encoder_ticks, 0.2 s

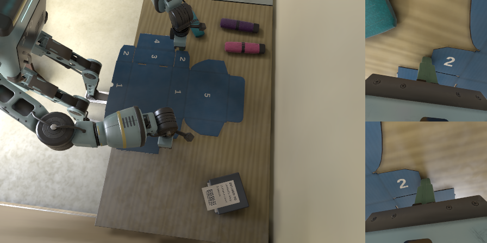R joints 107 27 -91 55 83 -78 24, 650 -270 12, 0 -3 -100, 8 -100 3, 0. L joints 102 20 -83 65 73 -85 50, 613 150 12, 0 2 -100, 9 -100 -2, 0. Torso joints 369. Base. Camera 757 -500 986, -7 31 -95, 98 21 0
3263,2359,1010,2670,2995,1160,2320,0,3204,2280,1106,2793,2883,1084,2620,0,369,0,0,2048

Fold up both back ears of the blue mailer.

3261,2354,1012,2667,3000,1162,2318,0,3202,2273,1107,2787,2885,1091,2616,0,369,0,0,2048
